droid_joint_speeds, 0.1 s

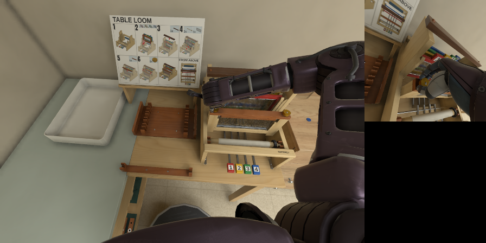R joints 96 44 -123 114 47 -80 125, 495 -210 995, 1 0 -100, 74 -67 1, 16, tips 15 25 103, 21 50 105, 5 58 105, -9 36 47, -18 35 43. Torso joints 781. Base. Head -10 56. Camera 124 -13 1490, 55 -10 -83, -17 -99 0

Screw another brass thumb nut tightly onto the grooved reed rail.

[0.00, -0.02, 0.03, 0.02, -0.09, 0.04, 0.00, 1.00, 0.000, 0.000, 0.000, 0.000, 0.000, 0.000, 0.000, 0.000, 0.000, 0.000, 0.000, 0.000, 0.000, 0.000, 0.000, 0.000, 0.000, 0.000, 0.00, 0.00, 0.00]
